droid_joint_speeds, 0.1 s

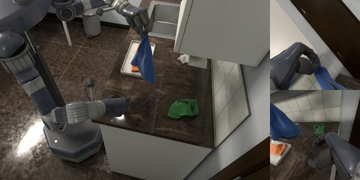R joints 35 39 -11 98 65 -99 22, 505 -193 1086, -8 76 -64, 100 10 0, 40, tips 15 19 124, 24 75 125, 6 75 125, -10 40 67, -21 40 59. L joints 38 93 -63 105 49 -43 42, 557 -5 1298, 61 -43 -67, -50 44 -74, 0, tips 16 -44 122, 23 -54 124, 7 -55 125, -10 -43 56, -22 -42 51. Torso joints 604. Base. Camera 658 -655 1761, -11 61 -79, 97 23 3

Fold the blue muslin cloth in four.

[0.00, 0.00, 0.00, 0.00, 0.00, 0.00, 0.00, 0.59, 0.000, 0.000, 0.000, 0.000, 0.000, 0.000, -0.001, -0.011, 0.000, 0.000, 0.000, -0.011, 0.000, 0.000, 0.000, 0.00, 0.00, 0.00, 0.00, 0.00, 0.00, 0.00, 1.00, 0.000, 0.000, 0.000, 0.000, 0.000, 0.000, 0.000, 0.000, 0.000, 0.000, 0.000, 0.000, 0.000, 0.000, 0.000, 0.000, 0.000, 0.000, 0.00]
